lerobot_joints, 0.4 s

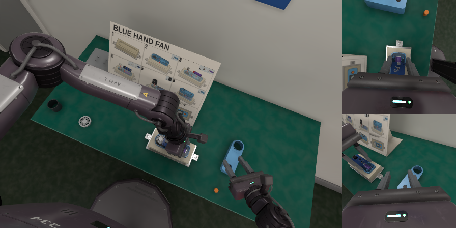R joints 44 99 -95 124 9 3 -117, 414 -292 118, 67 47 -57, 58 -82 0, 48. L joints 83 8 -107 92 -52 -5 -100, 404 -119 74, 0 -34 -94, -100 1 0, 39. Torso joints 732. Base. Camera 227 -87 776, 38 9 -92, 38 -92 6
{"right_j1.pos": 44.4, "right_j2.pos": 98.7, "right_j3.pos": -95.3, "right_j4.pos": 124.1, "right_j5.pos": 9.0, "right_j6.pos": 3.3, "right_j7.pos": -117.1, "right_grip.pos": 43, "left_j1.pos": 83.0, "left_j2.pos": 8.2, "left_j3.pos": -106.8, "left_j4.pos": 91.7, "left_j5.pos": -52.4, "left_j6.pos": -4.6, "left_j7.pos": -99.7, "left_grip.pos": 36, "t1.pos": 731.6, "forward.pos": 0.0, "left.pos": 0.0, "turn_left.pos": 0.0}

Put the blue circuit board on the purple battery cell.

{"right_j1.pos": 44.3, "right_j2.pos": 98.7, "right_j3.pos": -95.3, "right_j4.pos": 124.0, "right_j5.pos": 9.1, "right_j6.pos": 3.4, "right_j7.pos": -117.1, "right_grip.pos": 43, "left_j1.pos": 82.9, "left_j2.pos": 6.3, "left_j3.pos": -106.5, "left_j4.pos": 89.7, "left_j5.pos": -52.7, "left_j6.pos": -4.4, "left_j7.pos": -99.1, "left_grip.pos": 31, "t1.pos": 731.6, "forward.pos": 0.0, "left.pos": -0.1, "turn_left.pos": 0.0}
